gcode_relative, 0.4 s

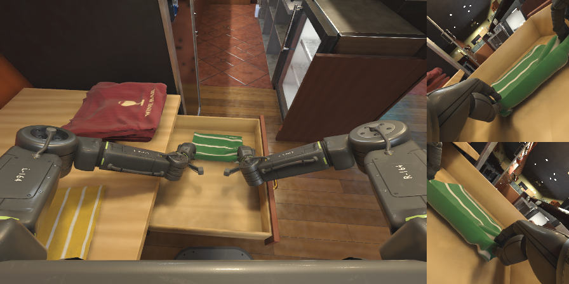R 497 -113 682, 20 -1 -98, 98 -3 20, 0, tips 13 41 101, 19 52 106, 4 51 106, -11 43 102, -23 44 92. L 510 88 683, 20 -4 -98, -97 13 -20, 0, tips 13 -45 99, 19 -52 106, 2 -48 105, -10 -43 102, -23 -45 92. Base. Head 0 54. Camera 127 0 1326, 58 0 -81, 0 -100 0

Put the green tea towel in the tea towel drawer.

T1 G91 G1 X0.2 Y-0.7 Z-2.0
T2 G91 G1 X0.1 Y-0.5 Z-2.6
